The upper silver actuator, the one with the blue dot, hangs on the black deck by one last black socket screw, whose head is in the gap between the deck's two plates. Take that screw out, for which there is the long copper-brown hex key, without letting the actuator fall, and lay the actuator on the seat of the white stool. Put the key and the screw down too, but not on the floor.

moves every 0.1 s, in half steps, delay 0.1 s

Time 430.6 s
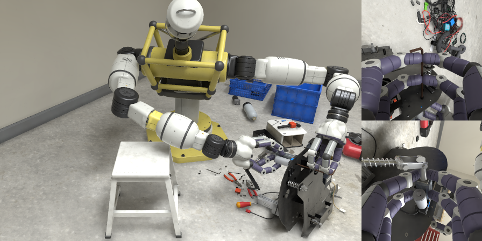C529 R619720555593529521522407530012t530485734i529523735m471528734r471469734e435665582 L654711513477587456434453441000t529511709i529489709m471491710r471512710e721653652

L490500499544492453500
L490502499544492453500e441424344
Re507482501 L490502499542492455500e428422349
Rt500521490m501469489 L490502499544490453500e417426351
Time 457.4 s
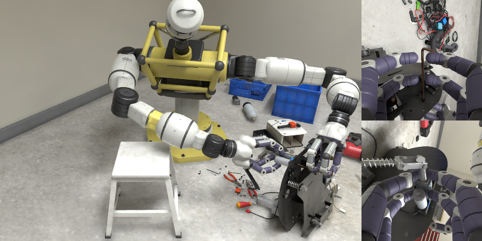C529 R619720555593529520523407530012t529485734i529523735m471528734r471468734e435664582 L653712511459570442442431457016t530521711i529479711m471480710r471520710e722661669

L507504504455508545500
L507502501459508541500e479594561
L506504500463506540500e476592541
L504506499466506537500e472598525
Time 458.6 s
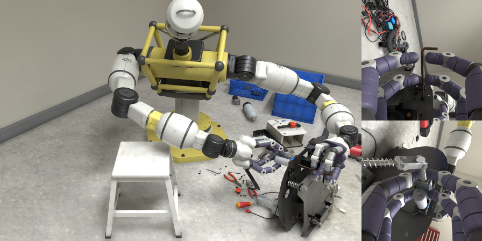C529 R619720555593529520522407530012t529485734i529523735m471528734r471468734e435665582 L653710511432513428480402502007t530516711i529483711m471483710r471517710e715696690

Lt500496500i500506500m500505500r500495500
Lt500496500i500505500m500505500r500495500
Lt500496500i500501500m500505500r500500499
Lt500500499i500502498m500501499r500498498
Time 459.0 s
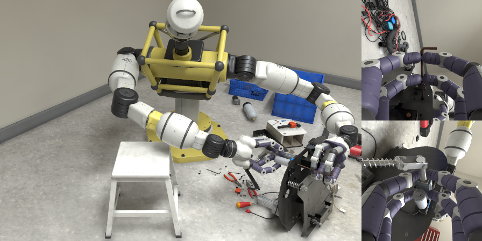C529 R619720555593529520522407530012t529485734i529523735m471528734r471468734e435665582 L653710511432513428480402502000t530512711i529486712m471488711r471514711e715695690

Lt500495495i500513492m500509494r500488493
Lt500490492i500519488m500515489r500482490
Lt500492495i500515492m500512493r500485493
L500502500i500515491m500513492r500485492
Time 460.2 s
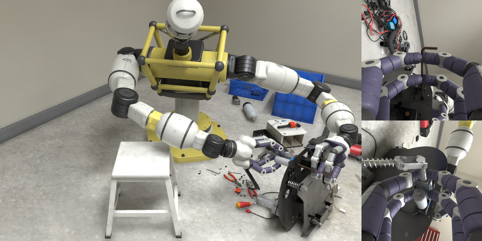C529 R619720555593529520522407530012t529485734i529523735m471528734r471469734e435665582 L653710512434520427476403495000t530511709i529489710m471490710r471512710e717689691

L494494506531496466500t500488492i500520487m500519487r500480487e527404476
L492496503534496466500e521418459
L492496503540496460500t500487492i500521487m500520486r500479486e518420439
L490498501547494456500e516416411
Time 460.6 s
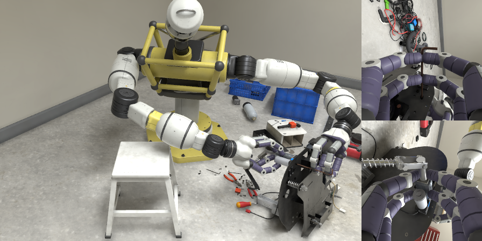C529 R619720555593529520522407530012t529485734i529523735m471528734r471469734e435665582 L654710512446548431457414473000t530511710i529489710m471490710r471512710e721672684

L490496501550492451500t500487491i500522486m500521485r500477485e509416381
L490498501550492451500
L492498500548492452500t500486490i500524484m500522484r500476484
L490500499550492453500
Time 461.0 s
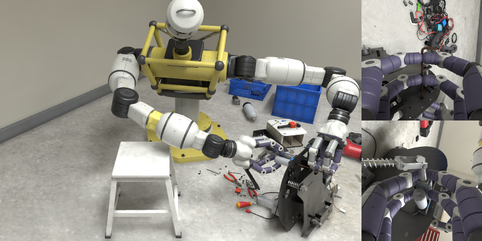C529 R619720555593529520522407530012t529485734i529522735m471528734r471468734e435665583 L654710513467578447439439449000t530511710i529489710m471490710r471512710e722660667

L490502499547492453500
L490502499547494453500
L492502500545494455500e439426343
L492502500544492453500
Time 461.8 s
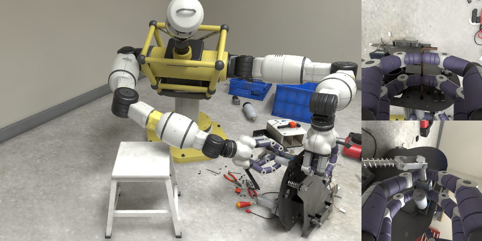C529 R619720555593529520522407530012t529485734i529523735m471528734r471469734e435665583 L655711513523597505435519427000t530511710i529489710m471490709r471512710e701633608

L492506500542494452500
L492508500537496460500e390460404
L493504501525498469500e410448435
L494500506511500480500
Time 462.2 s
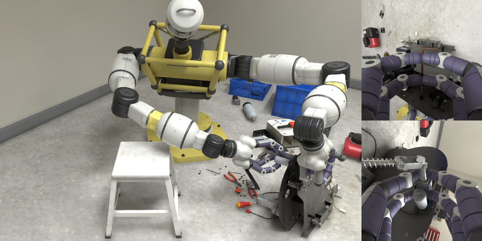C529 R619720555593529520522407530012t529485734i529523735m471528734r471469734e435664583 L656711514547582534449556435000t530511710i529490710m471489709r471512709e679626584

hold
R499498499
hold
L497502506500504497500t500491494i500516490m500515491r500484491
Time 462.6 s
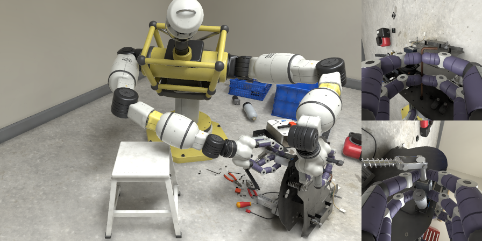C529 R619720555593529520522407530012t529485734i529522735m471528734r471468734e435665582 L656710514552576539455563437000t530511710i529489710m471490709r471512709e672622580

L496502504501502496500t500498498i500504498m500504498r500496498e489488494
L496502504503502494500t500502500i500499500m500499500r500501500e486486494
L497502506t500504500i500496500m500497500r500504500
Lt500507500i500492500m500493500r500507500
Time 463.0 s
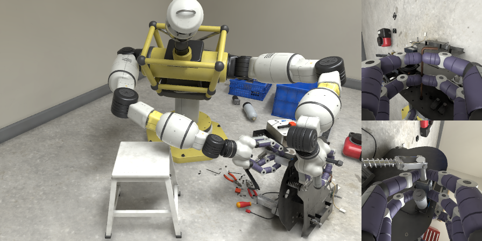C529 R619720555593529520522407530012t529485734i529522735m471528734r471468734e435664583 L655710514554574540456565439000t530513710i529489710m471489709r471513709e670620579

Lt500507501i500491501m500492501r500507501
Rt501520491i499455473m499468488r499538484 Lr500505501
Ri499455473m499468488r499538484
Ri499455473m499468488r499538484 L504504501490502510500i500499500m500498501
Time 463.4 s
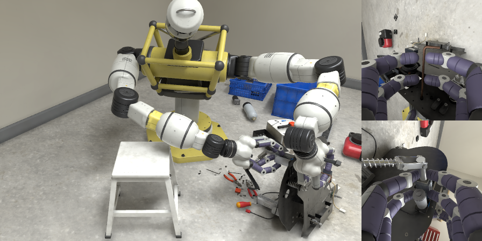C529 R619720555593529520523407530012t529485734i529522735m471528734r471468734e435664583 L655710515555574539456565439014t530520711i529481711m471482710r471519710e670620579

Ri499455473m499468488r499538484 L508510503475506525500
Ri499454473m499468488r499538484 L511508503463508537500
L507502501458508542500
R500500500 L504500501459508544500
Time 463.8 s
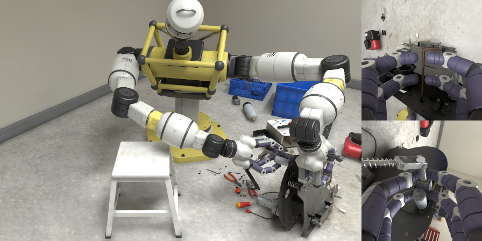C529 R619720555593529520523407530012t530485734i529522735m471528734r471468734e435664582 L656712514543587523444546431015t530521711i529480711m471480711r471520710e688622595

L504498504459508544500
R499500499 L504498501460508542500e597552632
L504500501460508542500
L503500503460510542500
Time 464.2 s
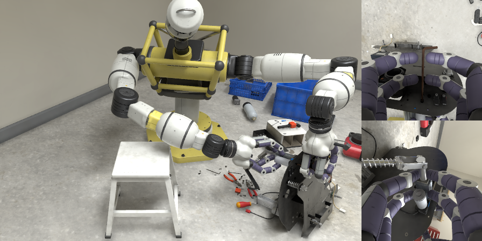C529 R619720555593529520522407530012t530485734i529523735m471528734r471468734e435665582 L655713513517598494431507428015t530521711i529480711m471480711r471520710e708633620

L504500504460510542500
L503500503460508542500
L503502503459508544500
Re508484500 L503504503456510544500e535586651
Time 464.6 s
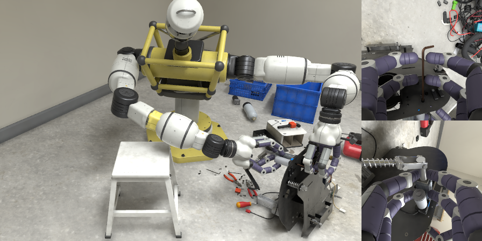C529 R619720555593529520523407530012t530485734i529523735m471528734r471468734e435665582 L654713512489594467430469435015t530521711i529480711m471480711r471520710e719651646

L504500504453510547500
L504500504450510549500
L510502504448510552500
L506500503449510551500e493584623
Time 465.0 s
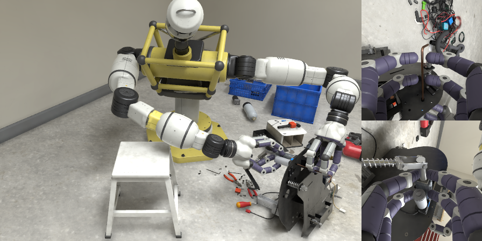C529 R619720555593529520523407530012t530485734i529523735m471528734r471468734e435665582 L653712511460572443441433455015t530521711i529480711m471480711r471520710e722665674

L508502503453508547500
L506502503458508542500e480592565
L506502500460508540500e476596544
L506504500465506535500e472600528
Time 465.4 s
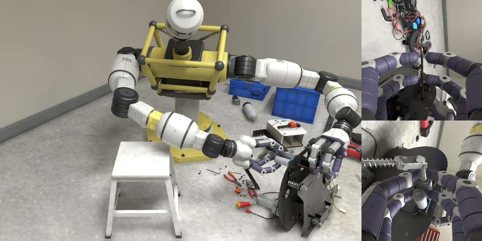C529 R619720555593529520523407530012t530485734i529523735m471528734r471468734e435665582 L653711511439537430463408484015t530521711i529480711m471480711r471520710e719682688

L504502499469504531500e467600516
L501502499479502521500
hold
L500498500
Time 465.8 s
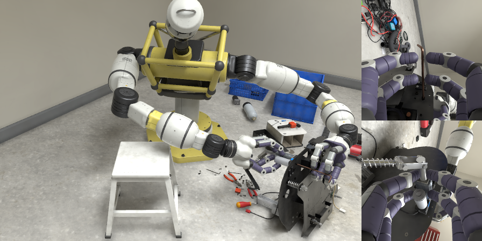C529 R619720555593529520523407530012t530485734i529523735m471528734r471468734e435664582 L653710511433512427480402503015t530521711i529480711m471480711r471520710e714697690

hold
hold
hold
Lt499494500i500505500m500505500r500495501
hold
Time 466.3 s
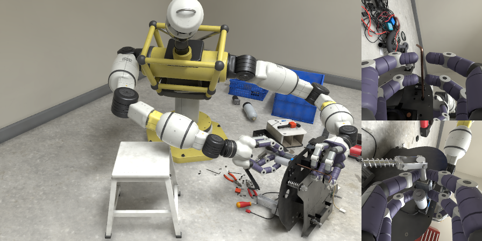C529 R619720555593529520522407530012t530485734i529523735m471528734r471468734e435665583 L653710511433512427480402502015t530521711i529479711m471480711r471520710e714697690

Lt500495500i500505500m500505500r500495500
Lt500496500i500505500m500505500r500494500
Lt500496500i500505500m500505500r500494500
Lt500496500i500501500m500505500r500500499
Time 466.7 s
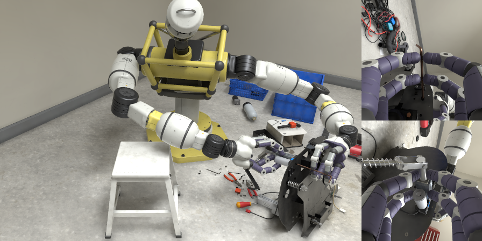C529 R619720555593529520522407530012t530485734i529523735m471528734r471468734e435665582 L653710511433512427480402502003t529514711i529485711m471486711r471515711e714697690

Lt500500499i500503498m500502499r500497498
Lt500499498i500505497m500503497r500494496
Lt500498498i500506497m500504497r500493497
Lt500498499r500493497
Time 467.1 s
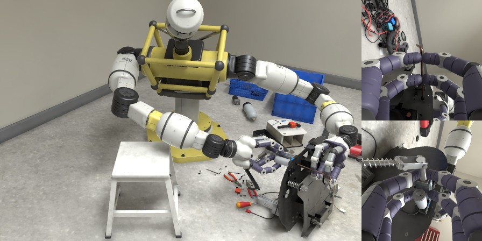C529 R619720555593529520522407530012t530485734i529522735m471528734r471468734e435665582 L653710511433512427480402502000t529511710i529488710m471490710r471513711e714697690

hold
L500500503506500494500t500498499i500506497m500504498r500493497
L501496507516498484500t500497499m500505498r500492497e520444503
L499490510525494475500t500497498i500507496e527416501
L496492507530492468500t500496498i500507496m500506496r500491496e527406487
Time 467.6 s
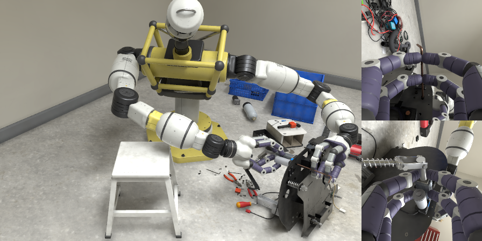C529 R619720555593529520522407530012t530485734i529523735m471528734r471469734e435665582 L654710512434521428475403495000t529511710i529488710m471490710r471512711e717687691

L493492504533494465500i500508496m500507495r500491495e525406475
L493496501535494465500t500495497i500509496m500508495r500491495e520420455
L492498500541494459500i500509495m500509494r500490494
L492496500547492453500
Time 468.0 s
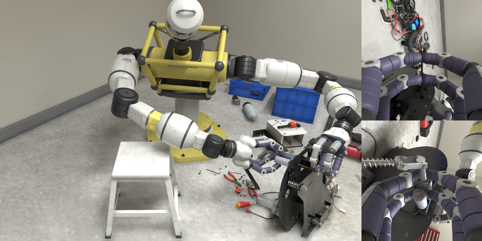C529 R619720555593529520522407530012t530485734i529523735m471528734r471469734e435665582 L654710512447551433455415471000t529511710i529488710m471490710r471512711e722670683

L490496499550492451500t500494496i500511494m500510493r500488493
L492498500548490452500
L490498499548490452500t500493496i500512494m500512493r500487493
L490500499547492451500
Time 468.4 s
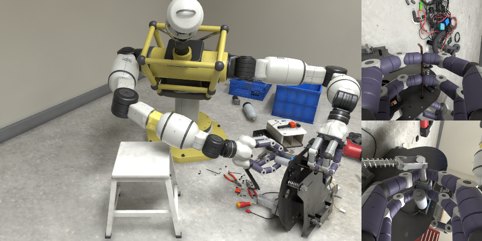C529 R619720555593529520522407530012t530485734i529522735m471528734r471468734e435665582 L654711513472583452436447444000t529511710i529488710m471490710r471512711e721654657

L492500497545492452500t500492495i500513492m500513492r500486492
Re506480500 L490502499544492453500e446426342
L493502499544492453500t500491494i500514491m500514491r500484491e435420344
L493500499544492453500
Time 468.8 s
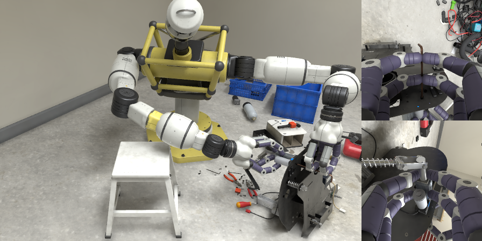C529 R619720555593529520522407530012t530485734i529523735m471528734r471468734e435665582 L655711513500598480430486430000t529511710i529489711m471490710r471512710e712641627

L493504499542492452500i500516490m500516490r500483491
L493504499544492453500
L493504499544492453500t500490493i500517489m500517489r500482490e394452368
L493506499544492451500
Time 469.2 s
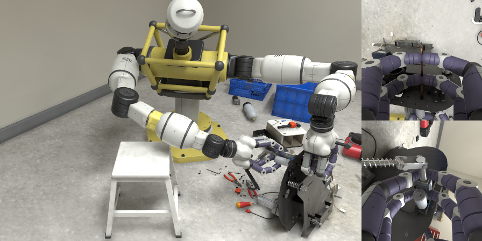C529 R619720555593529520522407530012t530485734i529522735m471528734r471468734e435664582 L655711514525597507435522427000t529511710i529489711m471490710r471512710e699632606

L493504501540494455500t500489492i500518488m500519488e386466388
L493508501533496462500t500488492i500519488r500480489e393458409
L494504503521500473500r500479488e421456443
L496498504507502484500i500520487m500520488
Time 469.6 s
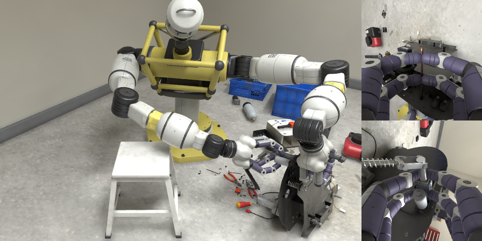C529 R619720555593529520522407530012t530485734i529523735m471528734r471469734e435665582 L656711514549578538452561437000t529511710i529489711m471489710r471511710e673623580

Lt500487491i500521486m500521487r500478487
hold
Lt500486490i500522485m500522486r500477485
L500504506500502497500t500493495i500512493m500512493r500488493
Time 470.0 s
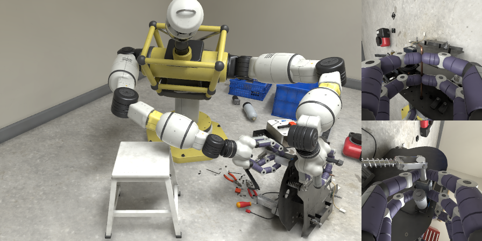C529 R619720555593529520522407530012t530485734i529522735m471528734r471468734e435664582 L655710514552576539454563437000t529511710i529489711m471489710r471511710e672621580

L500504506503502494500t500500501i500501500m500501500r500499500e490490496
L499504504t500502500i500498500m500498500r500502500
L499502504501502496500t500505500i500495500m500496500r500504500
Lt500509500i500491499m500491500r500509500
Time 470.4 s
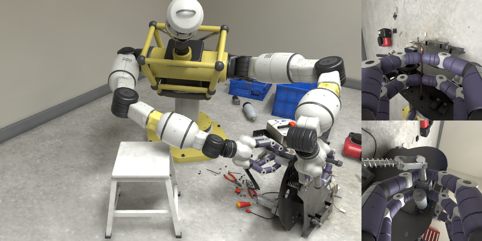C529 R619720555593529520522407530012t530485734i529523735m471528734r471468734e435665582 L655711514554574540456565439000t529512711i529488711m471488710r471513710e670620578

Lt500507500r500508501
hold
hold
L503504500492502508500r500500499
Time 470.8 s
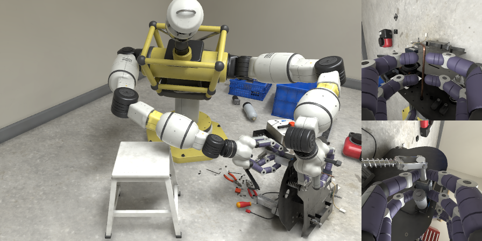C529 R619720555593529520522407530012t530485734i529522735m471528734r471468734e435664582 L655710515555574540456565439015t529520711i529480710m471480710r471521711e670620579

L508510503476506524500r500499500
L510508504465508535500
L508502503459508541500
L504500501458508542500
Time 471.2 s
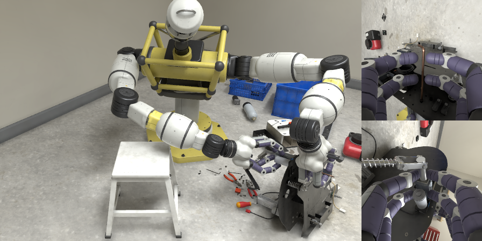C529 R619720555593529520522407530012t530485734i529522735m471528734r471468734e435664582 L656712514543587524444547431015t529520711i529480710m471480710r471520711e687622594

L506498503459508544500
L506500503460510542500e599552630
L504500501459510544500
L503500503459508544500
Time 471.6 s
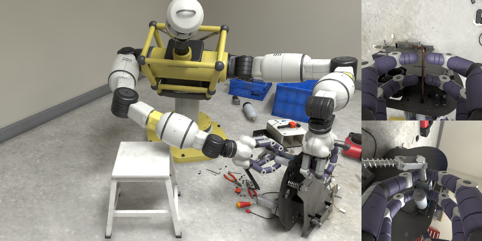C529 R619720555593529520522407530012t530485734i529522735m471528734r471468734e435664583 L656713513518598495431509428015t529520711i529480710m471480710r471520711e708632620

L503502503460508542500
L503502503460508542500
L503502503459508544500
L504502504456510544500
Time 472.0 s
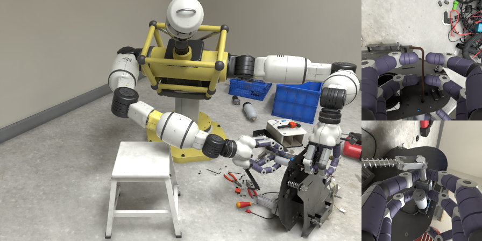C529 R619720555593529520523407530012t530485734i529522735m471528734r471468734e435664583 L654713512490594468430470435015t529520711i529480710m471480710r471520711e719650646

L504502504455510545500e527580651
L504500504452510548500
L507500504449510551500
L508500503448510552500e493590626
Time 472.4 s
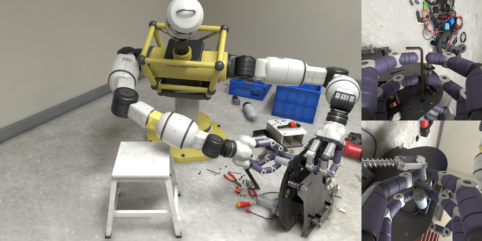C529 R619720555593529520523407530012t530485734i529522734m471528734r471468734e435664582 L653712511461573444441434455015t529520711i529479710m471480710r471520711e722664674

L506500503453510547500
L506504503458508542500e480592568
L504504501460506540500e476594547
L506506500463506537500e472600531
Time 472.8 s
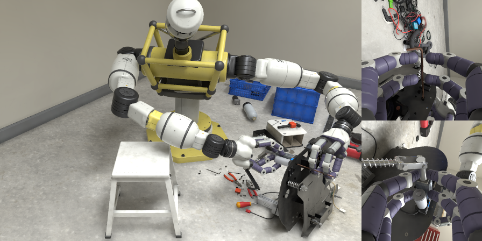C529 R619720555593529520523407530012t530485734i529522734m471528734r471468734e435664582 L653711511440538430462409483015t529520711i529479710m471480710r471520711e719681688

L504504499467506532500e469600517
L504500499479504521500
L501500499
hold
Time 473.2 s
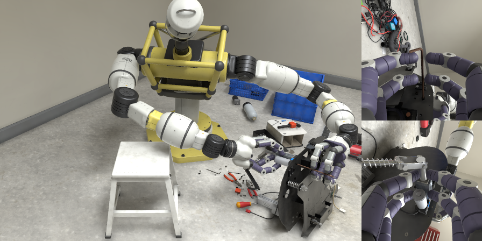C529 R619720555593529520523407530012t530485734i529523735m471528734r471468734e435664582 L653710511432512428480402502015t529520711i529479710m471480710r471520711e714696690

hold
Lt500496500i500503501m500503501r500496500
Lt500495500i500505501m500504501r500495500
Lt500495500i500505500m500505500r500495500
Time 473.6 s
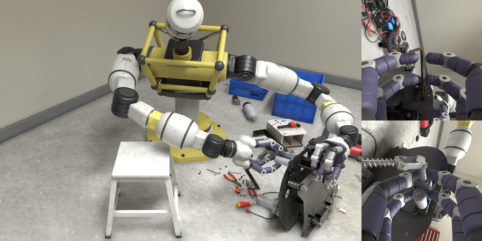C529 R619720555593529520522407530012t530485734i529522735m471528734r471468734e435664582 L653710511432513427480402502012t529518711i529481711m471481711r471518711e714696690

Lt500496500i500506500m500506500r500495500
Lt500496500i500506500m500505500r500495500
Lt500496500i500501500m500505500r500500499
Lt500496500m500504500r500500499
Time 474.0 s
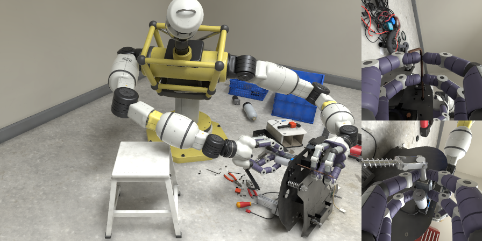C529 R619720555593529520522407530012t530485734i529522735m471528734r471468734e435664582 L653710511432513427480402502000t529512711i529486712m471487711r471514712e715696690

Lt500497497i500509495m500507496r500491495
Lt500496496i500513493m500509494r500487494
Lt500499497i500508496m500505496r500492496
Lr500492496
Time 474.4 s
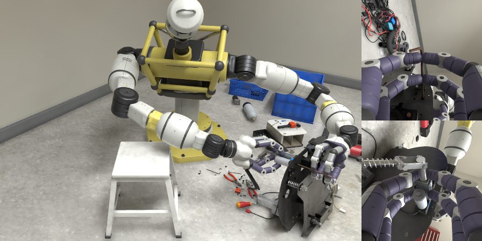C529 R619720555593529520522407530012t530485734i529522735m471528734r471468734e435664582 L653710511432513428480402502000t529511710i529489710m471490710r471513710e715696690

Lt500497497i500507496m500505497r500491496
L501498504508496492500t500496498e510470504
L501494510520494480500t500496497i500508495m500506496e521434507
L499490510528494469500t500495497i500509495m500507496r500489495e528408497
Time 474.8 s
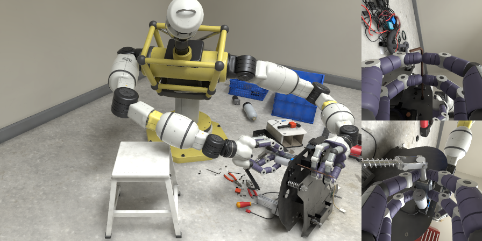C529 R619720555593529520522407530012t530485734i529522735m471528734r471468734e435665582 L653710512434517427478403497000t529511710i529489710m471490710r471512710e716690691

L494494506531494466500i500509495m500508495e528400483
L492496503534496466500t500494497i500510495m500509495r500489494e524412468
L492498503537496463500m500510494r500488493e518420445
L490498501544494456500t500494496i500511494e516418417
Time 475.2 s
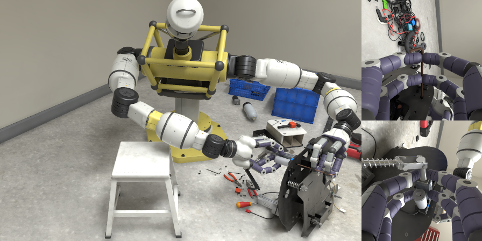C529 R619720555593529520522407530012t530485734i529523735m471528734r471469734e435665582 L654710512443542430460411478000t529511709i529489710m471490710r471512711e720676688

L490496501548492452500t500493496i500512493m500511493r500487492e511414393
L490498501551490449500e503420370
L492500500550492451500t500492495i500513492m500512492r500485491
L490500499548492452500
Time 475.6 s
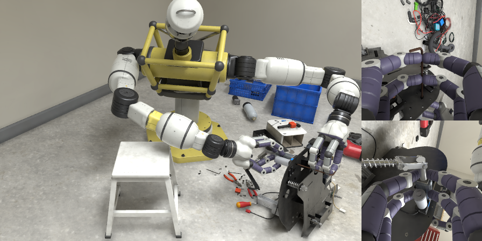C529 R619720555593529520522407530012t530485734i529522735m471528734r471468734e435665582 L654710513468580449438441447000t530511710i529489710m471490710r471512710e722657661

L490502499547492453500i500515491m500514491r500484490
L490502499545492452500
L490502499544492453500t500491494i500516491m500515491r500482490e442424340
L492502500542492455500i500517490m500515490r500482489e431424349
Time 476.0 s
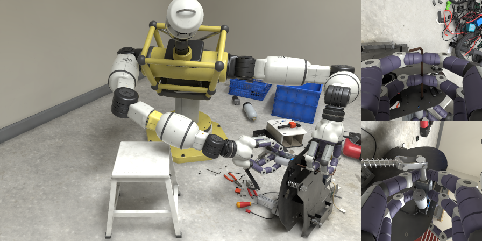C529 R619720555593529520522407530012t530485734i529523735m471528734r471469734e435665583 L655711513497597476431480431000t530511710i529489710m471490710r471512710e714643631

L492502500544492453500t500490493i500517489m500516490r500481489
L492504500544494453500
L492504500544494453500t500489492i500518488m500517489r500480487e397448357
L492506500544494451500
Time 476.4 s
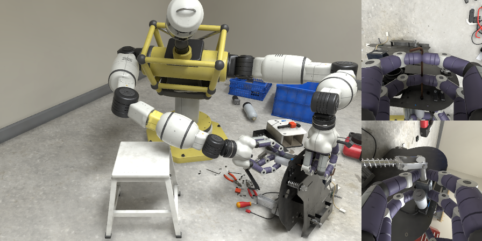C529 R619720555593529520522407530012t530485734i529522735m471528734r471468734e435664583 L655711513524597506435521427000t530511710i529489710m471490710r471512710e697631603

L492506500544494451500t500488492i500520487m500519488r500479487
L492506500538494456500e384464392
L494504503528496466500t500487491i500521486m500520487r500478486e403452425
L494500503516500479500i500522485m500521486r500477486e435456457
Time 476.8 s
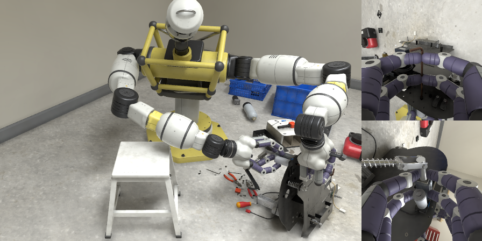C529 R619720555593529520522407530012t530485734i529522735m471528734r471468734e435665582 L656711514547581535450557435000t530511710i529489710m471489709r471512710e675624582

hold
L497502506t500486490i500523484m500523485r500476485
L499502507497504497500
hold
